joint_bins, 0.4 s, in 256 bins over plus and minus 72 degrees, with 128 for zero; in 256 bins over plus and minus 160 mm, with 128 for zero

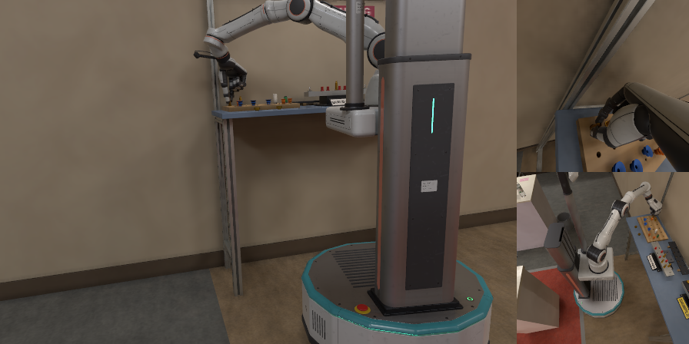R joints -54 53 51 -67 90 69, 611 528 905, 3 -2 -100, 86 -51 4, 0, tips 29 50 178, 30 77 175, 8 57 91, -14 53 83, -30 53 78. Torso joints 456. Base. Camera -1203 553 934, 97 -7 -21, -9 -100 -5

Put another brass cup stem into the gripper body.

128 128 127 128 129 127 0 130 131 126 128 128 128 128 128 128 128 128 128 128 128 128 128 128 128 128
